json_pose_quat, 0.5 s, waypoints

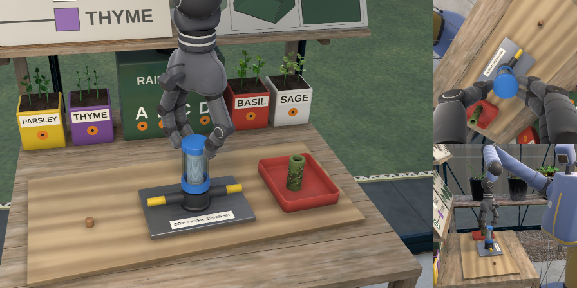R 659 104 166, 0 0 -100, 90 44 0, 41, tips 0 -32 176, 15 31 178, -15 32 178. Camera -59 382 648, 77 -34 -54, -39 -92 3
{"arm": {"position": [0.659, 0.104, 0.166], "rotation": [0.003, -0.528, -0.849, 0.000], "gripper": 0.041, "thumb": [0.000, -0.032, 0.176], "index": [0.015, 0.031, 0.178], "middle": [-0.015, 0.032, 0.178]}}

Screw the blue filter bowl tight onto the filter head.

{"arm": {"position": [0.660, 0.104, 0.165], "rotation": [0.003, -0.500, -0.866, -0.001], "gripper": 0.044, "thumb": [0.000, -0.033, 0.176], "index": [0.015, 0.033, 0.178], "middle": [-0.015, 0.034, 0.178]}}
